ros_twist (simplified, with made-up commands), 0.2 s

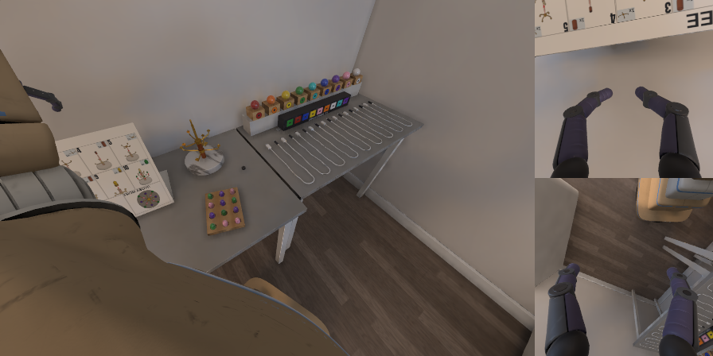R 339 -375 302, 0 0 -100, 0 100 0, 126, tips 0 -74 146, 0 74 147. L 145 775 343, 36 49 -79, -80 60 0, 33, tips 0 25 146, 0 -25 146. Base. Head 32 50. Camera 86 42 586, 54 34 -77, 53 -85 0

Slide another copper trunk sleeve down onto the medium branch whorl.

right_twist: {linear: {x: 0.000, y: 0.000, z: 0.000}, angular: {x: 0.00, y: 0.00, z: 0.00}}
right_gripper: {position: 0.126}
right_thumb: {thumb_x: 0.000, thumb_y: 0.000, thumb_z: 0.000}
right_index: {index_x: 0.000, index_y: 0.000, index_z: 0.000}
left_twist: {linear: {x: -0.057, y: 0.108, z: 0.041}, angular: {x: 0.10, y: -0.10, z: 0.56}}
left_gripper: {position: 0.033}
left_thumb: {thumb_x: 0.000, thumb_y: 0.000, thumb_z: 0.000}
left_index: {index_x: 0.000, index_y: 0.000, index_z: 0.000}
cmd_vel: {linear: {x: 0.000, y: 0.000}, angular: {z: 0.00}}
head: {pan: 0.00, tilt: 0.00}
